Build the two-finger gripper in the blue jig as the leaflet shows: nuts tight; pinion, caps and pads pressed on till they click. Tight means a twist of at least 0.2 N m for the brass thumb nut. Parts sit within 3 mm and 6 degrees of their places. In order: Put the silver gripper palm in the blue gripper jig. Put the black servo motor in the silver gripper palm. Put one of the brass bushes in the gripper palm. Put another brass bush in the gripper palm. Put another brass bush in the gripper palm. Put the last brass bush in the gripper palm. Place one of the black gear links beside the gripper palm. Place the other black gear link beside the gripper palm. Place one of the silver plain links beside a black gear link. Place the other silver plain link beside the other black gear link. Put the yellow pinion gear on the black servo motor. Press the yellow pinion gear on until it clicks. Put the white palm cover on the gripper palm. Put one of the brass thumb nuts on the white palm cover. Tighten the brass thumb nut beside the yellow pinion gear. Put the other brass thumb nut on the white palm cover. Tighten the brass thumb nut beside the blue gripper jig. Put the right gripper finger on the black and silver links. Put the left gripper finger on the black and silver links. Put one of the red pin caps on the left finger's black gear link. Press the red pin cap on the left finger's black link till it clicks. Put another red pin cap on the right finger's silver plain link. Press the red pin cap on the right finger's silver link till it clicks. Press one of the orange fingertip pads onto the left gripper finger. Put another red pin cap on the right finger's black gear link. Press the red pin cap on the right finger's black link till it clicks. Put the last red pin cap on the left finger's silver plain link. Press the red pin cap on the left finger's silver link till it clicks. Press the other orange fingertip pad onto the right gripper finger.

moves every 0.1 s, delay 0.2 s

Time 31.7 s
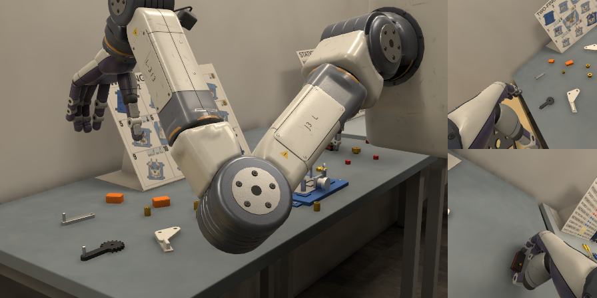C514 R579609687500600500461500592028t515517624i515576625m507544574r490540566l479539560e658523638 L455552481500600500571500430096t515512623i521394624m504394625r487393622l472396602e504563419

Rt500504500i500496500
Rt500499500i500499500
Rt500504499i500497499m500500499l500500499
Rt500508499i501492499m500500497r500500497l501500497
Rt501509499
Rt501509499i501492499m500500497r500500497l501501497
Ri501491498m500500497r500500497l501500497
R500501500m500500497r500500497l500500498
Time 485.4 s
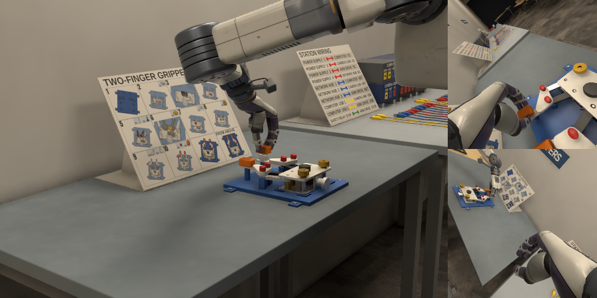C514 R647530677500600500401500516018t515530625i524564626m507564626r490540566l479539559e724486614 L524592615500600500433500426019t515471624i524437625m507437625r490459559l479459554e491526521

L500504500
L500504500
L500504500
L500504500
L500505500
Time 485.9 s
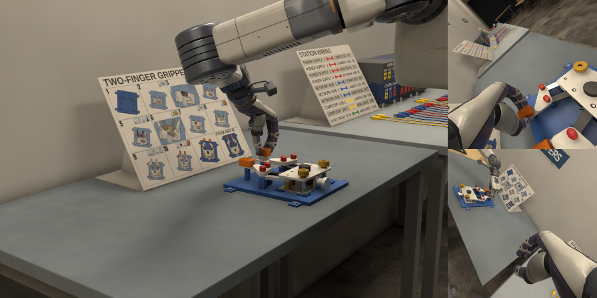C514 R647530677500600500401500516018t515530625i524564626m507564626r490540566l479539559e724485614 L523594615500600500434500425019t515471624i524437625m507437625r490459559l479459554e491526521

L500505500
L500504500
L500503500
hold
L500502500
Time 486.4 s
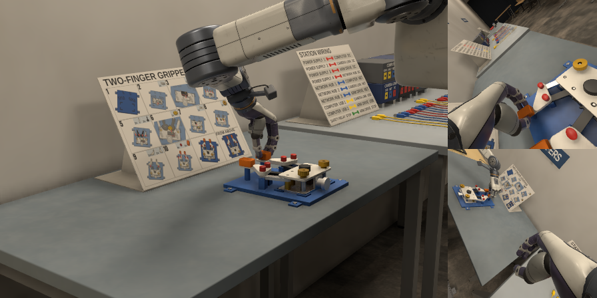C514 R647530677500600500401500516018t515530625i524563626m507564626r490540566l479539559e724485614 L523596615500600500434500425019t515471624i524437625m507437625r490459559l479459554e491527521

hold
hold
hold
Lt501486496i499506498m499506498
Lt502475491i498512496m499511496
Lt504466485i498516494m499516493r499499499l500500499
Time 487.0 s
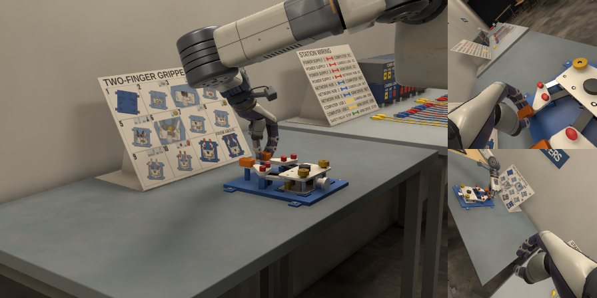C514 R647530677500600500401500516018t515530625i524564626m507564626r490540566l479539559e724485614 L523596615500600500434500425019t515471624i524437625m507437625r490459559l479459554e492528521

L500501500r499499498l500499498
Li497516494
Lm498516493r500499498l500499498
hold
hold
